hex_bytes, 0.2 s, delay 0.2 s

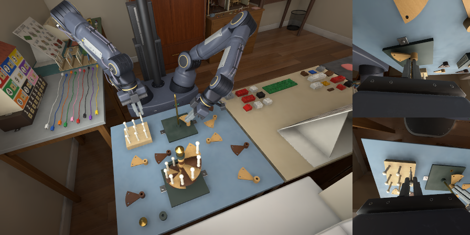R -214 511 528, 8 98 -15, 88 0 48, 9. L 4 570 526, -61 79 0, -4 -4 -100, 4. Base. Camera 1363, -7 72 69, 100 9 0

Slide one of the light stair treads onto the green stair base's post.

800800800800800800FFF8167FD818800800800FFF800800800
